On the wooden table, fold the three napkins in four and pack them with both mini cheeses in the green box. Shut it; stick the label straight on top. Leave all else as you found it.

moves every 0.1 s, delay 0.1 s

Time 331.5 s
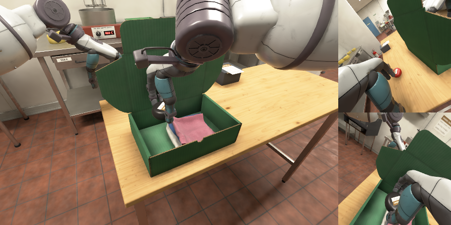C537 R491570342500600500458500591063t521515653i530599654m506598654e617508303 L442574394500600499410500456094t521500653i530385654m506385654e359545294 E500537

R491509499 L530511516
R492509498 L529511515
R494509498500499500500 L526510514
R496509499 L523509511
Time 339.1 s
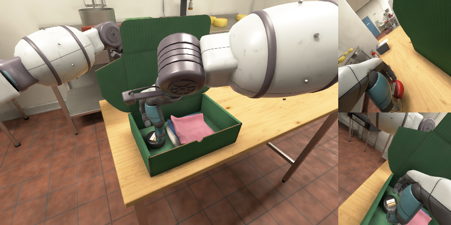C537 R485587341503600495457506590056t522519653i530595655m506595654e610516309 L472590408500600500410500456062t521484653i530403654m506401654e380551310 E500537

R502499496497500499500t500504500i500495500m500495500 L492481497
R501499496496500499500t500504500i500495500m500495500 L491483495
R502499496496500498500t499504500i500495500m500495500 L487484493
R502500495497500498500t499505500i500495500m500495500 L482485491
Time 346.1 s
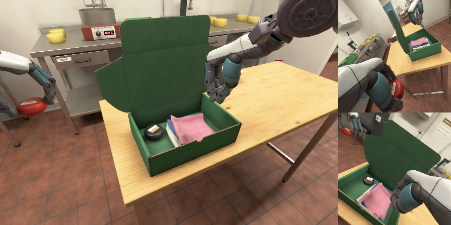C537 R531562347500600500448500585000t521549653i530564654m505563654e648517274 L404564340500600500432500427062t521484653i529402655m506401655e325540231 E500537

R508500503
R503501501501500500500
Rt501503499
R500500499500500500500
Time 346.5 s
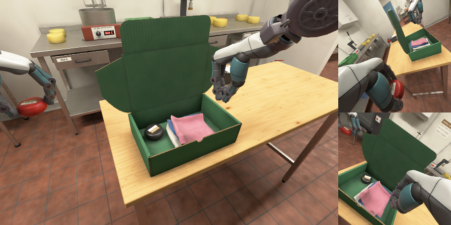C537 R533562347500600500447500585000t521549653i530564654m505563654e649518272 L404565340500600500432500427062t521484653i529402655m506401655e326540231 E500537

hold
hold
L504500498
L508500495500499500500
L512499493500498500500
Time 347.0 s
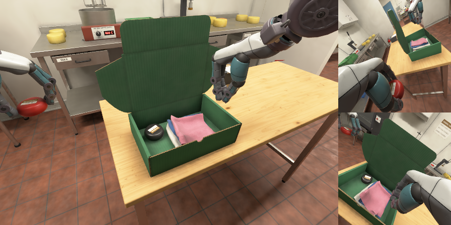C537 R533562347500600500447500585000t521550653i530564654m505563654e649518272 L404565340500600500432500427062t521484653i529402655m506401655e326540231 E500537

R500500500 L515499491500498500500
L519499489500498500500
L523500488500498500500
L527500487500497500500
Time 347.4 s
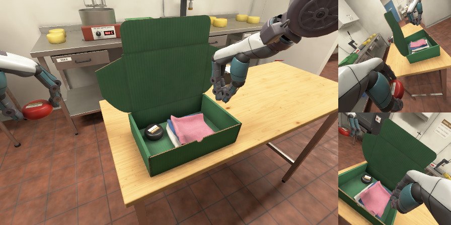C537 R533562347500600500447500585000t521550653i530564654m505563654e649518272 L410564336500600500434500425062t521484653i529402655m506401655e326540232 E500537

L530500486499497499500
L533500486499497499500
L535500487500496500500e504497517
L536499489500496500500e505495520
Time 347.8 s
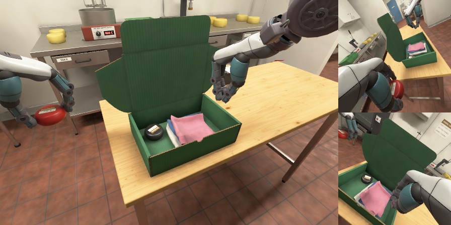C537 R533562347500600500447500585000t521550653i530564654m505563654e649518272 L425565330500600500438500421062t521484653i529402655m506401655e327540238 E500537

L535499491500496500500e507496524
L535500494500496500500e509498529
L535500496500496499500e512499532
L536500498500496499500
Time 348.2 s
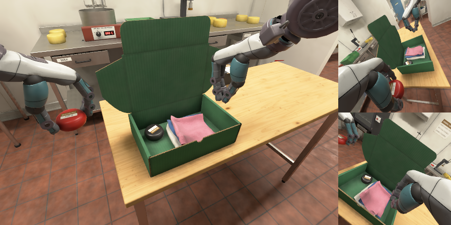C537 R533562348500600500447500585000t521550653i530564654m505563654e649518272 L438565327500600500443500418062t521484653i529402655m506401655e329539246 E500537

L538501500500496500500
L540502501500496500500
L541502502500496500500e523495544
L541503503500496500500
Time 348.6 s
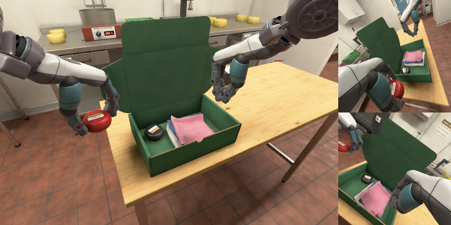C537 R533562348500600500447500585000t521550653i530564654m505563654e649519272 L456566327500600500449500414062t521484653i529402655m506401655e339538268 E500537

L540502504500496500500
L538503505500496500500
L536504506501495500500
L534505507501495500500e528497534
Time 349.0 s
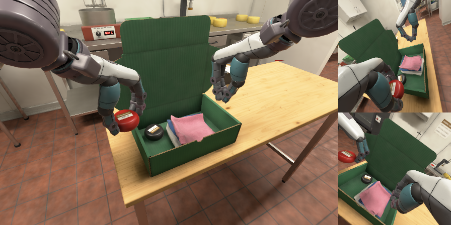C537 R533562347500600500447500585000t521550653i530564654m505563654e649518272 L471566329500600499454499411062t521484653i529402655m506401655e348537282 E500537

L530506507500496500500e527496529
L526510507
L521515507
L517520506
